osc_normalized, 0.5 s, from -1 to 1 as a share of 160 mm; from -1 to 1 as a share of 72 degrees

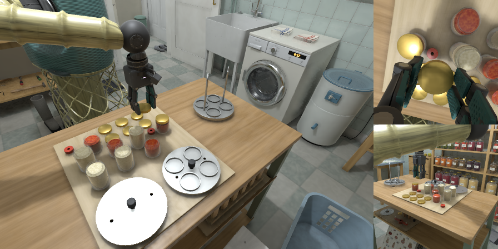R 721 -220 148, 0 0 -100, -28 -96 0, 50. Base. Camera 1171 -624 565, -41 64 -65, 82 57 3

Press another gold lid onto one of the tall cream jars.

[0.084, -0.362, 0.061, 0.004, -0.005, -0.006, 0.24, 0.000, 0.000, 0.000]
